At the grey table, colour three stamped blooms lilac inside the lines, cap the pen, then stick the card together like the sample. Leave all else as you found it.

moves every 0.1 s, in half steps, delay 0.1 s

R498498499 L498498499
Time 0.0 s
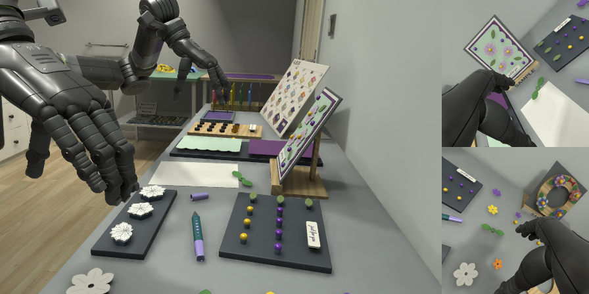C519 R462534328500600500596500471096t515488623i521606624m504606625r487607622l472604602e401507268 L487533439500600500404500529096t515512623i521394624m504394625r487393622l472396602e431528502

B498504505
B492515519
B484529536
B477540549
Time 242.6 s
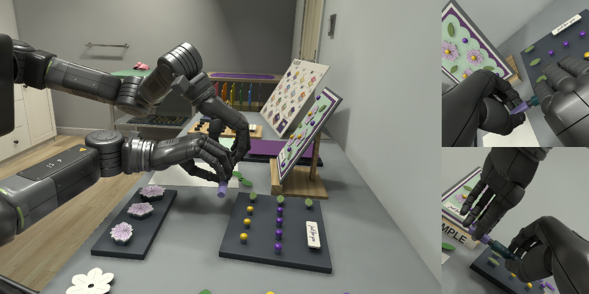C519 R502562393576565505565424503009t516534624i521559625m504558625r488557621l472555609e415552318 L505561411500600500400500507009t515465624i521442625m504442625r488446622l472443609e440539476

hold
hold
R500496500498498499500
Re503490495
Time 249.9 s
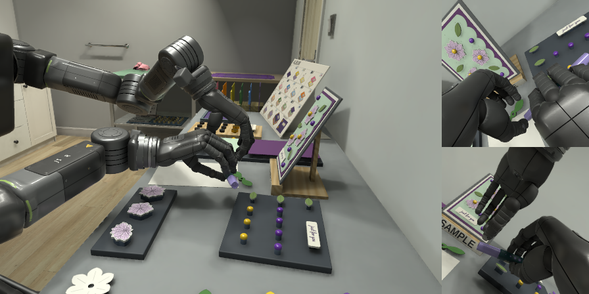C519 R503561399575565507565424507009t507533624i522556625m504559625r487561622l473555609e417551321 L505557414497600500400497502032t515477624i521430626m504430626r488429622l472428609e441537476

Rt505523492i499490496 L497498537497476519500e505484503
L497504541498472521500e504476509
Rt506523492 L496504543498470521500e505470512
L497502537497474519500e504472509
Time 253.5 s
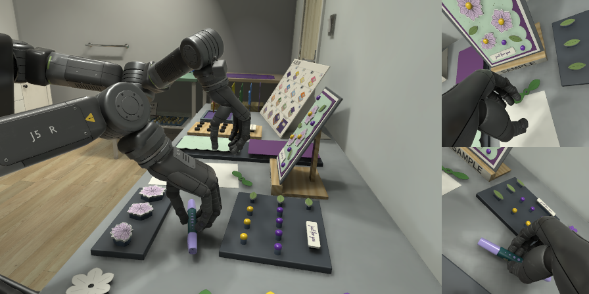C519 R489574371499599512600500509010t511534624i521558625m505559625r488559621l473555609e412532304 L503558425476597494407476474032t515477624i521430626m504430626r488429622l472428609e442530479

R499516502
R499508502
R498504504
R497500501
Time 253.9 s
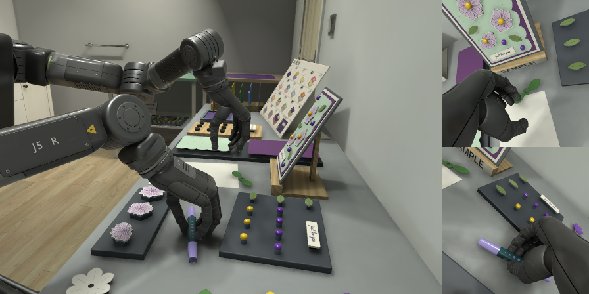C519 R489576371499599512600500509010t511534624i521558625m505559625r488559621l473555609e411533304 L503558425476597494407476474032t515477624i521430626m504430626r488429622l472428609e442530479

hold
Rr500499500
Rm500494497
Rt507524491i499485494
Rt508529488i499483493m500492497r500497499 L497502501
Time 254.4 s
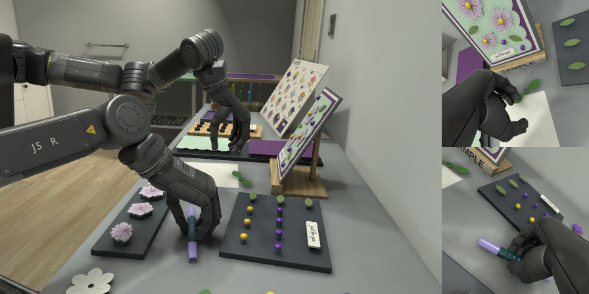C519 R489576371499599512600500509010t511534624i521558625m505559625r488560622l473555609e411533304 L503558425476597494407476474032t515477624i521430626m504430626r488429622l472428609e442530479

Rt508532486i499481492m500492496r500496499l500499500 L497512501
R499500502t504517494i500490496m500496498r500498499 L498526499
Rt500499500i501500500m500500499r500501500l500501500 L500540500
Ri500501500m500501500r500502500 L498548499
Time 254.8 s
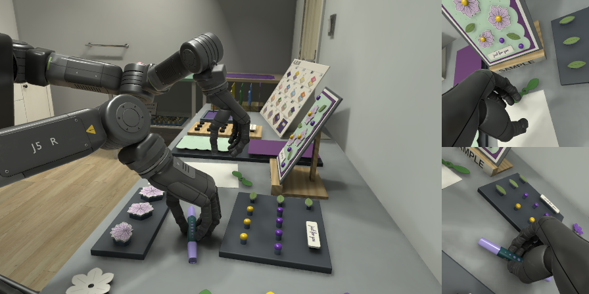C519 R489576371499599512600500509010t511533624i521558625m505559625r487559621l473555609e411533304 L503562425476597494407476474032t515477624i521430626m504430626r488429622l472428609e441533479

Rt500499500i500502500m500502500r500503500l500503500 L497554501
R497500501t500499500i500502500m500503501r500503500l500503500 L497546501
Rt500498500i500503500m500504501r500503500l500504500 L497536501
Rt502492500i500508500m500510501r500507500l501508500 L497522501
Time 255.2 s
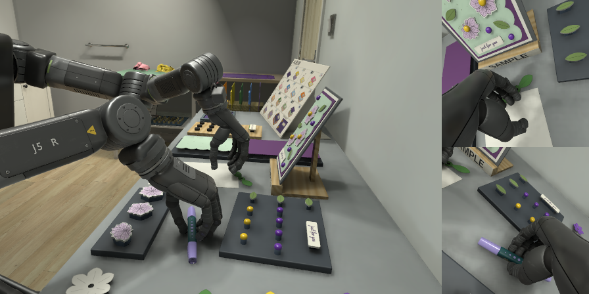C519 R489576371499599512600500509014t510531624i521560625m505560625r487562621l473558609e411533304 L503572425476597494407476474032t515477624i521430626m504430626r488429622l472428609e440538479

Rt503494500m499511500l500508500 L499512502
R499498502t504496500m499511500l500508500 L503504504
Rm499508501l499507500 L507500504
R499492502 L509498505
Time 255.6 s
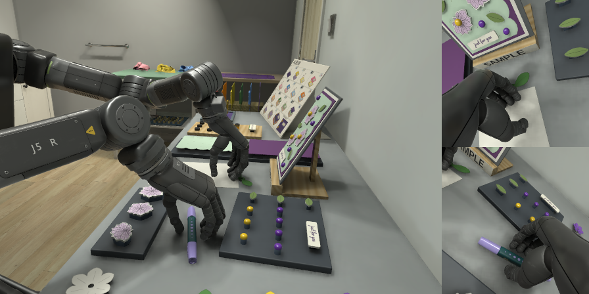C519 R489576371499599512600500509029t514525624i521568625m504570624r487569621l473567609e411533304 L504575425476597494407476474031t515477624i521431626m504430626r488429622l472428609e440539479

R499482502 L511498506
R498464504497500501500m500499500 L512498506i500498500
R498446504494500499500m500496500 L511498506
R498432504489500499500m500495500 L507498504
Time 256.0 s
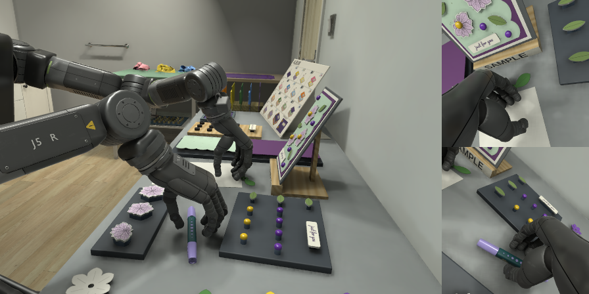C519 R489572371499599511600500509031t514525624i521568625m504573625r487569621l472571609e412531305 L506575425476597494407476474032t515477624i521431625m504430626r488429622l472428609e440538478

R499426502488500498500 L503498504
R498432504488500498500m500498500e519458512
R498448504489500499500
R496468503
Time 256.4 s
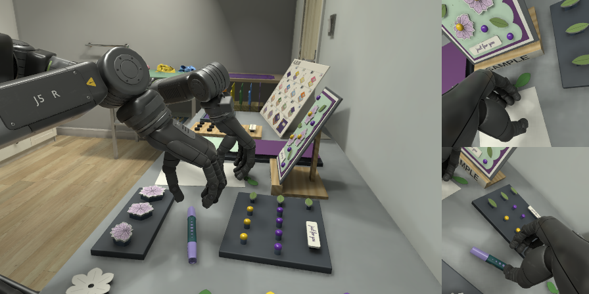C519 R489559371500600503600500509028t514525624i521568625m504569625r487569621l472571609e416523307 L507575426476597494406476474032t515477624i521430625m504430626r488429622l472428609e440538478

R497486501497500501500
hold
hold
R499498502 Li501499500
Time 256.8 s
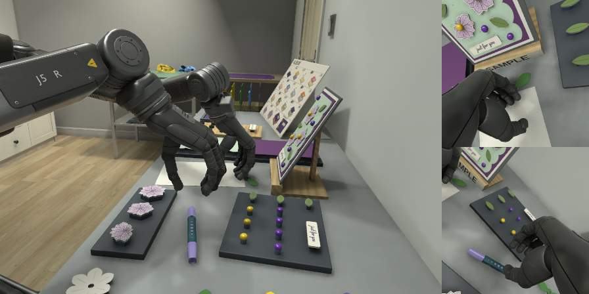C519 R489556371500600501600500509028t514525624i521568625m504569625r487569621l472571609e416522307 L507575426476597494406476474032t515477624i521429625m504430626r488429622l472428609e440538478

hold
L497496501
L499494502i500499500
L504494502
L509496505i499500500
L512498506i499501500
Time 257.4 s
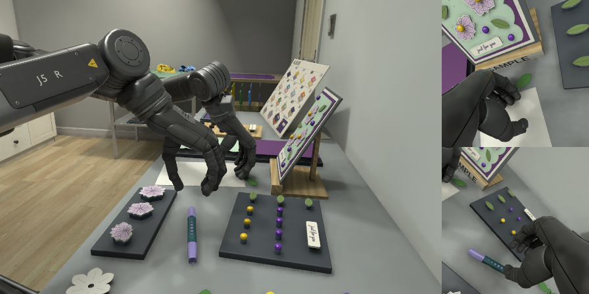C519 R489556371500600501600500509028t514525624i521568625m504569625r487569621l472571609e416522307 L508574426476597494407476474033t515477624i521429625m504430626r488429622l472428609e441537477

L512498506
L508498506i500501500
hold
hold
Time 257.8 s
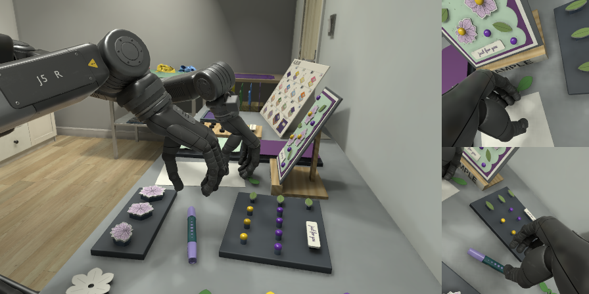C519 R489556371500600501600500509028t514525624i521568625m504569625r487569621l472571609e416522307 L510575427476597494407476474032t515477624i521430625m504430626r488429622l472428609e441537477

L497496501
hold
hold
hold
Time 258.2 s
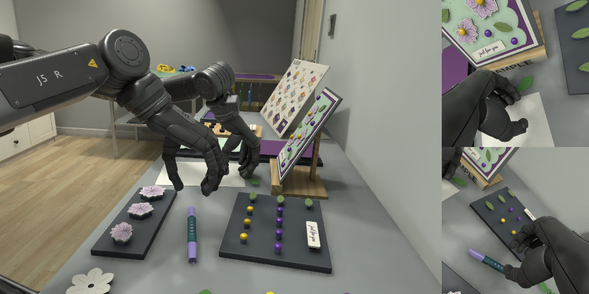C519 R489556371500600501600500509028t514525624i521568625m504569625r487569621l472571609e416522307 L510574427476597494407476474032t515477624i521430625m504430626r488429622l472428609e441536477

L503498504
L506498505
L510498507
L512498508
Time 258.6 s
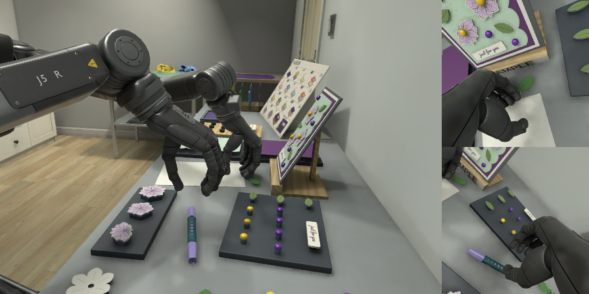C519 R489556371500600501600500509028t514525624i521568625m504569625r487569621l472571609e416522307 L512574428476597494407476474032t515477624i521430625m504430626r488429622l472428609e441536476

L510498507
L505496507
L496490503
L489480503499502497500
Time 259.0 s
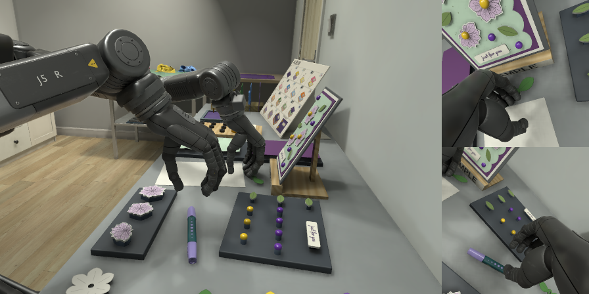C519 R489556371500600501600500509028t514525624i521568625m504569625r487569621l472571609e416522307 L513574429476597494407476474032t515477624i521430625m504430626r488429622l472428609e441535476

L483466516501506489500
L478452534505508482500e493498562
L475446543505510478500e489494573
L474442545505512478500
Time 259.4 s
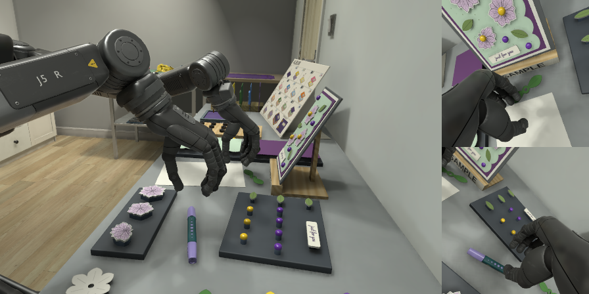C519 R489556371500600501600500509028t514525624i521568625m504569625r487569621l472571609e416522307 L509564435489599498403489480032t515477624i521430625m504430626r488429622l472428609e440535487

L476448542505512478500
L479456536503510481500
L486472522501506489500
hold
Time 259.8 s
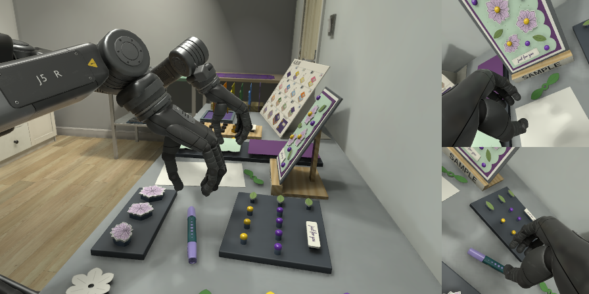C519 R489556372500600501600500509028t514525624i521568625m504569625r487569621l472571609e416522307 L507557441500600500401500485032t515477624i521430625m504430626r488429622l472428609e437534498

hold
hold
hold
R497496501 L503498506499500497500t500503500i500497500m500497500r500497500l501497500
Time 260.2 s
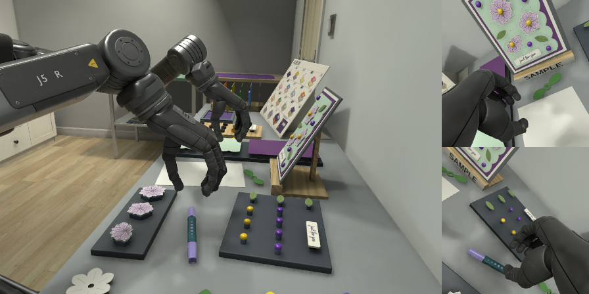C519 R489556371500600501600500509028t514525624i521568625m504569625r487569621l472571609e416522307 L507557441500600500401500485032t515477624i521430625m504430626r488429622l472428609e437534498

L511498513497502494500t500506500i500494500m500494500r500494500l501494500
L523498525490502488500r500494500
L533498537486504484500l500496500
L542500549482504479500
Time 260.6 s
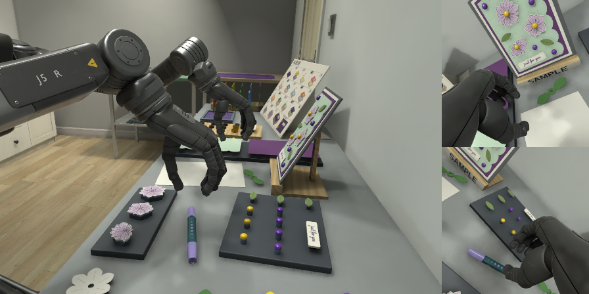C519 R489556371500600501600500509028t514525624i521568625m504569625r487569621l472571609e416522307 L513557446509599493401508487043t515482624i521424625m504424626r488423622l473421609e435536502

L550502555481504476500
L554502553480504474500
L555502546482504475500
L557502534482504477500
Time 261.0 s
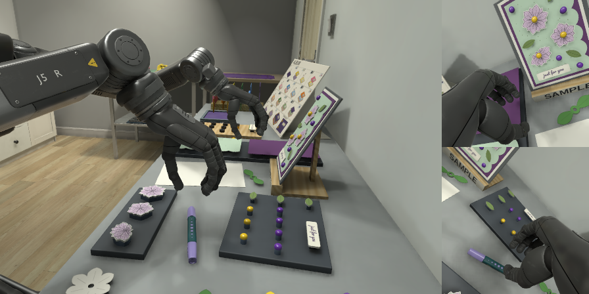C519 R489556372500600501600500509028t514525624i521568625m504569625r487569621l472571609e416522307 L523557455523595481403521488044t515482624i521424625m504424626r488423622l473421609e430541510

L561502522483504480500
L562500510485504481500
L563500504486502484500e513500475
L556500500489502486500
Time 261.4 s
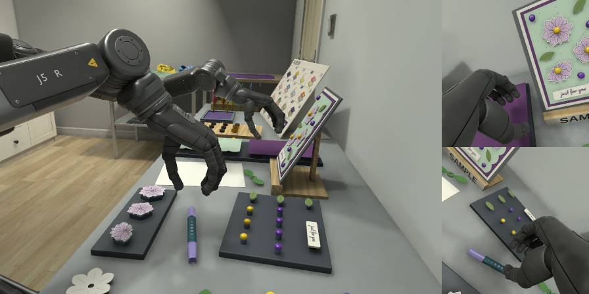C519 R489556372500600501600500509028t514525624i521568625m504569625r487569621l472571609e416522307 L537558458534589470406532488044t515482624i521424625m504424626r488423622l473421609e430543508

L547498500491502486500
L532498499494502490500
L521498499497500494500
L509498500
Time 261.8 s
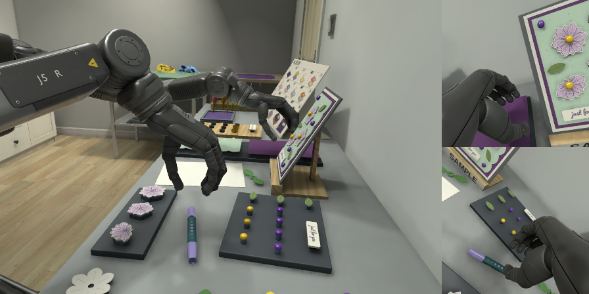C519 R489556372500600501600500509028t514525624i521568625m504569625r487569621l472571609e416522307 L545558458539585465408537487044t515482624i521424625m504424626r488423622l473421609e432542504

hold
hold
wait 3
L496496498
hold
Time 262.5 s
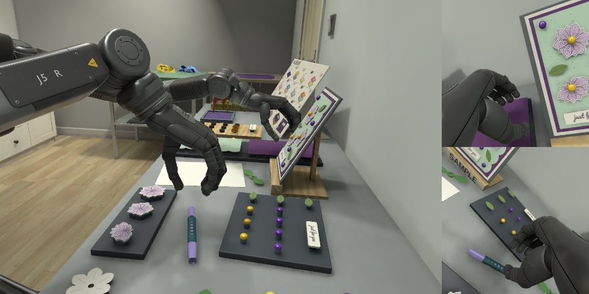C519 R489556372500600501600500509028t514525624i521568625m504569625r487569621l472571609e416522307 L545558458540585465408538487044t515482624i521424625m504424626r488423622l473421609e433542503

hold
hold
L502502496502500501500
L506508492505498503500
L512516486512496504500
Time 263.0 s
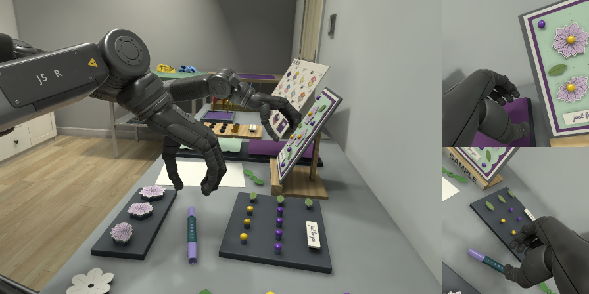C519 R489556372500600501600500509028t514525624i521568625m504569625r487569621l472571609e416522307 L546559457539586467408537488044t515482624i521424625m504424626r488423622l473421609e433542502

L517524484517494506500
L518530482517494506500
L515530483515494506500
L509528491510496503500
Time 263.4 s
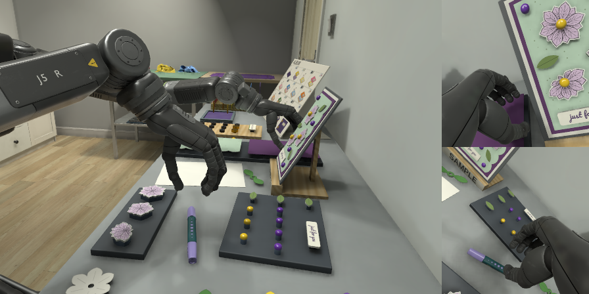C519 R489556371500600501600500509028t514525624i521568625m504569625r487569621l472571609e416522307 L550565454536591478407534488044t515482624i521424625m504424626r488423622l473421609e437540493

L502524496506498501500
L499518502502498501500
L497510501
L499502506
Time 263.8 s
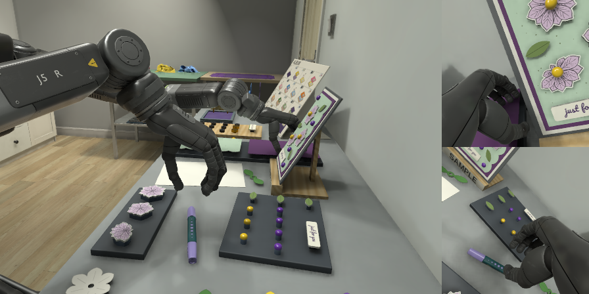C519 R489556372500600501600500509028t514525624i521568625m504569625r487569621l472571609e416522307 L550570454535591481407534487044t515482624i521424625m504424626r488423622l473421609e437541491

L500498513
L501498521
L500498522
L500498522
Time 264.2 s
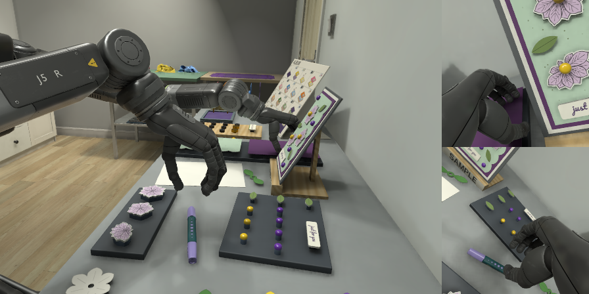C519 R489556371500600501600500509028t514525624i521568625m504569625r487569621l472571609e416522307 L551570456536591480407534487044t517483624i521424625m504424626r488423622l473421609e437541492

L499498524
L500500522t495500500
L500502518t493500500
Lt490499500
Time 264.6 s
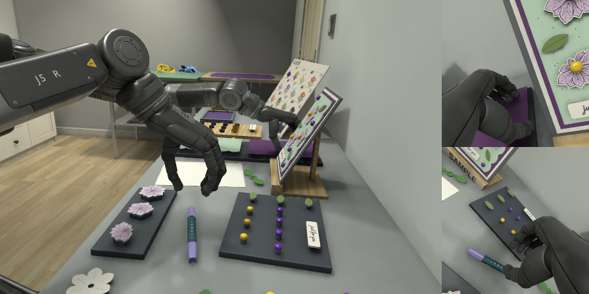C519 R489556371500600501600500509028t514525624i521568625m504569625r487569621l472571609e416522307 L551569458536591480407534487045t523484625i521424625m504424626r488423622l473421609e437540493

L498502508t488499500
L497502505t486498499
L497500501t485498499
L496496500t485498499
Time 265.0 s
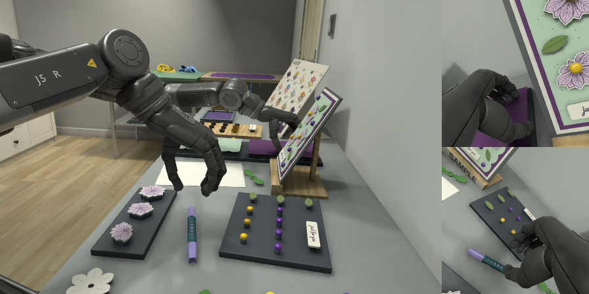C519 R489556371500600501600500509028t514525624i521568625m504569625r487569621l472571609e416522307 L551569457536591480407533487044t518483625i521424625m504424626r488423622l473421609e437540492

L492488503t486498499
L481478506t487498498
L468468501t504500500
L453462503t508501501e484500548
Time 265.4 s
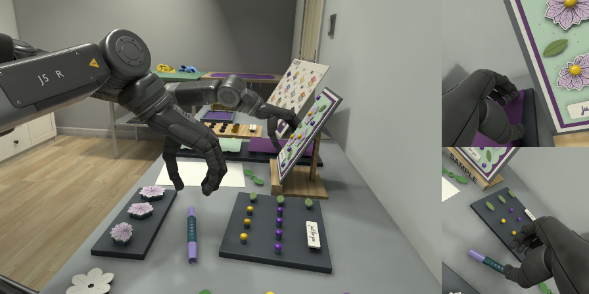C519 R489556372500600501600500509028t514525624i521568625m504569625r487569621l472571609e416522307 L547565458536591481407534487043t508481624i521424625m504424626r488423622l473421609e436541496

L444460507t509502501
L442460508
L444464507
L457472505
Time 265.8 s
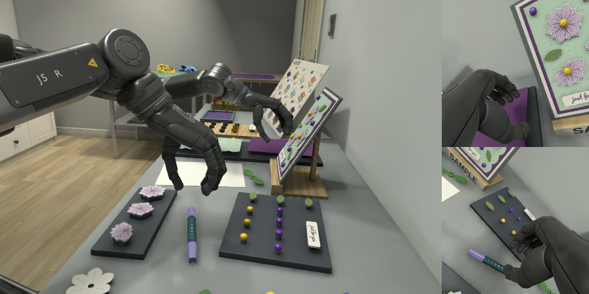C519 R489556372500600501600500509028t514525624i521568625m504569625r487569621l472571609e416522307 L537558460536591481407534487044t515483624i521424625m504424626r488423622l473421609e431541507

L471482503
L486490502
L493494501
hold
